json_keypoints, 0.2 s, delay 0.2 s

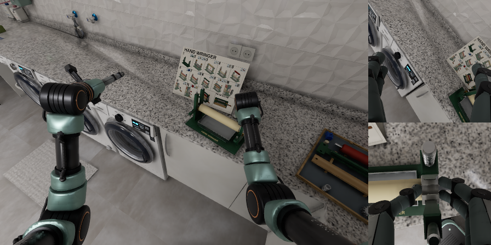R 652 -284 148, 33 -30 -89, -64 -76 2, 23, tips 0 -19 145, 12 21 146, -12 21 146. L 633 288 384, 87 7 -49, 29 -87 40, 126, tips 0 75 145, 12 -74 147, -12 -74 147. Base. Head 0 49. Camera 133 1 757, 66 0 -75, 0 -100 0
{"right": {"points": [612.5, -248.1, 255.4, 665.8, -267.9, 147.6, 638.1, -300.8, 148.5], "thumb": [0.0, -19.4, 145.1], "index": [11.5, 20.6, 146.0], "middle": [-11.5, 20.7, 146.3]}, "left": {"points": [528.5, 279.2, 442.9, 654.4, 224.3, 413.4, 611.4, 351.3, 355.3], "thumb": [0.0, 75.1, 145.4], "index": [11.5, -74.1, 146.5], "middle": [-11.5, -74.1, 146.5]}, "base": [0.0, 0.0, 0.000], "head": [0.001, 0.850]}

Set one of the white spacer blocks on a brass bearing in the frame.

{"right": {"points": [612.7, -248.2, 255.5, 669.3, -264.2, 147.6, 635.1, -304.7, 148.7], "thumb": [0.0, -25.6, 145.2], "index": [11.5, 23.6, 146.0], "middle": [-11.5, 23.7, 146.3]}, "left": {"points": [528.8, 279.0, 442.8, 654.7, 224.1, 413.2, 611.7, 351.2, 355.3]}, "base": [0.1, -0.1, 0.000], "head": [-0.002, 0.850]}
